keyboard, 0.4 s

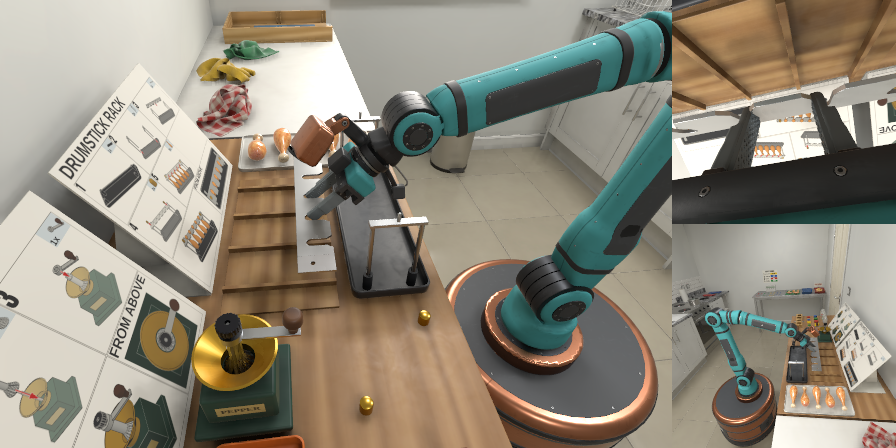R -36 434 561, -72 69 -8, 10 0 -99, 49. Camera 1394, 1 65 76, 100 -1 0

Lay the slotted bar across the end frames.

> d40 r73 w10 x10
